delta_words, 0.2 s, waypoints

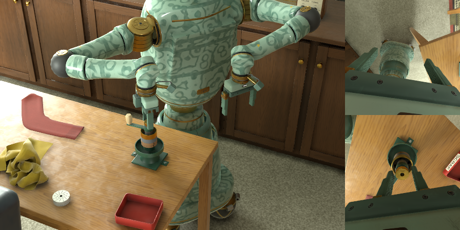R -94 1098 1475, 0 100 -1, 33 -1 -94, 41. L 232 1128 1604, 0 100 1, -87 0 -49, 110. Camera 1268, -1 59 81, 100 1 0

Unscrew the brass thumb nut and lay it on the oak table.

R right 0 cw 27
